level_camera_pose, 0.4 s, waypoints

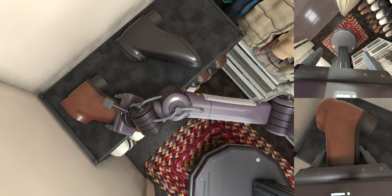R -106 942 70, -50 85 15, 29 0 96, 82. L 190 743 -328, 0 100 0, 7 0 100, 110. Camera 1912, -1 99 12, 100 1 0
R473735268450585515529500596082 L547686168500600500507500600110

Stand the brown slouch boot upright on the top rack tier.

R493733266448585513524500597070 L548686168500600500507500600110
